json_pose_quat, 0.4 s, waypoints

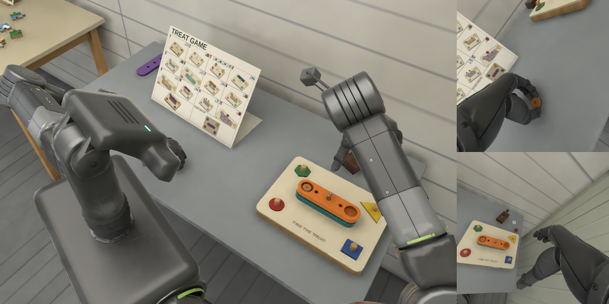R 455 -112 459, 0 0 -100, 100 0 0, 96, tips 15 -12 123, 21 106 124, 4 106 125, -13 107 122, -28 104 102. L 281 395 15, 0 0 -100, -98 21 0, 22, tips 15 -28 124, 24 -65 125, 7 -65 125, -10 -41 61, -21 -40 56. Base. Camera -32 -346 1010, 39 52 -76, 81 -59 1
{"right": {"position": [0.455, -0.112, 0.459], "rotation": [0.001, -0.708, -0.707, -0.001], "gripper": 0.096, "thumb": [0.015, -0.012, 0.123], "index": [0.021, 0.106, 0.124], "middle": [0.004, 0.106, 0.125], "ring": [-0.013, 0.107, 0.122], "little": [-0.028, 0.104, 0.102]}, "left": {"position": [0.281, 0.395, 0.015], "rotation": [0.001, -0.630, 0.777, 0.000], "gripper": 0.022, "thumb": [0.015, -0.028, 0.124], "index": [0.024, -0.065, 0.125], "middle": [0.007, -0.065, 0.125], "ring": [-0.010, -0.041, 0.061], "little": [-0.021, -0.040, 0.056]}, "base": [0.000, 0.000, 0.000]}

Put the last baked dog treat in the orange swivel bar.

{"right": {"position": [0.455, -0.111, 0.458], "rotation": [0.000, -0.707, -0.707, 0.001]}, "left": {"position": [0.291, 0.375, 0.045], "gripper": 0.007, "thumb": [0.015, -0.032, 0.124], "index": [0.024, -0.063, 0.125], "middle": [0.006, -0.063, 0.125], "ring": [-0.010, -0.041, 0.060]}, "base": [0.001, 0.000, 0.000]}
